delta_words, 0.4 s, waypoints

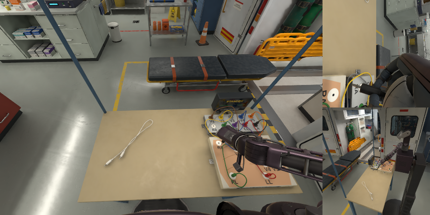R 286 551 256, 41 86 31, -68 6 74, 2, tips 13 27 90, 16 46 91, 6 37 53, -8 34 48, -18 34 43. Base. Head -2 52. Camera 1559, 0 79 62, 100 0 0

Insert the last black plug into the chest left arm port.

R right 131 up 15 away 37 tipaway 15 cw 15 tipright 17 close 2t503515492i503484489m500500500r500501499l500501499 B500500500
